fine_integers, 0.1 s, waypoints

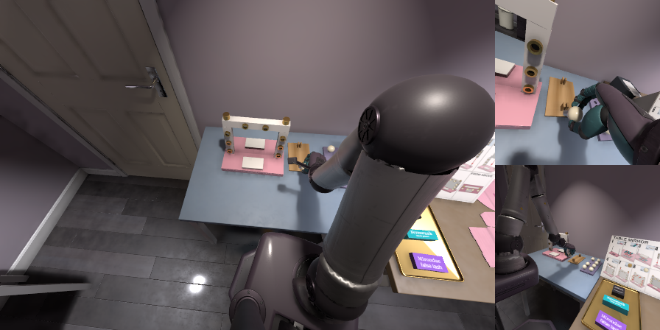R 462 93 99, 19 16 -97, 98 -12 17, 25, tips 15 27 124, 25 66 125, 7 67 125, -10 43 56, -22 42 51. Base. Camera 6 179 745, 49 19 -85, 36 -93 0
46232,9323,9884,23149,20763,3905,2501,1473,2684,12412,2458,6641,12518,676,6729,12515,-1037,4296,5556,-2211,4214,5086,0,0,0

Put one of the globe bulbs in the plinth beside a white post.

44365,12478,8951,26955,16584,7427,1051,1759,5242,11545,2178,5456,12207,547,5631,12075,-1077,4358,5531,-2175,4210,5081,2,38,0
